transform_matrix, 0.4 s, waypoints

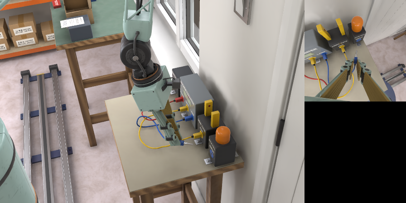R 141 -581 881, -15 -25 -96, -86 51 0, 13. Camera -681 -359 1758, 75 -15 -65, -25 -97 -7
matrix: -0.484 -0.862 -0.149 0.141 -0.824 0.507 -0.252 -0.581 0.292 0.001 -0.956 0.881; gripper: 0.013

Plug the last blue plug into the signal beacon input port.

matrix: -0.047 -0.999 -0.018 0.082 -0.956 0.050 -0.289 -0.602 0.290 0.004 -0.957 0.871; gripper: 0.000
